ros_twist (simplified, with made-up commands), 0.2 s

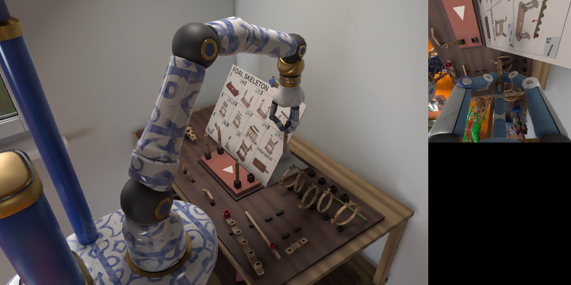R 566 47 257, 1 0 -100, 71 -70 0, 6, tips 0 -12 146, 10 6 146, -9 5 146. Base. Camera -136 -531 833, 48 66 -57, 78 -62 -6

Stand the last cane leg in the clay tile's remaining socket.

twist: {linear: {x: -0.157, y: 0.122, z: -0.123}, angular: {x: 0.00, y: 0.00, z: 0.00}}
gripper: {position: 0.000}
thumb: {thumb_x: 0.000, thumb_y: 0.000, thumb_z: 0.000}
index: {index_x: 0.000, index_y: 0.000, index_z: 0.000}
middle: {middle_x: 0.000, middle_y: 0.000, middle_z: 0.000}
cmd_vel: {linear: {x: 0.000, y: 0.000}, angular: {z: 0.00}}
